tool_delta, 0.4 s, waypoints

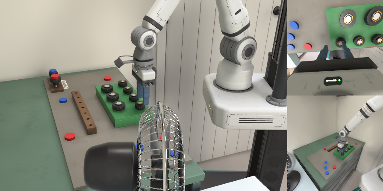R 2 552 1082, -1 100 0, -36 0 93, 48. Camera 658, 0 45 89, 100 -1 0

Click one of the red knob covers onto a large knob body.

R472355538500500500500
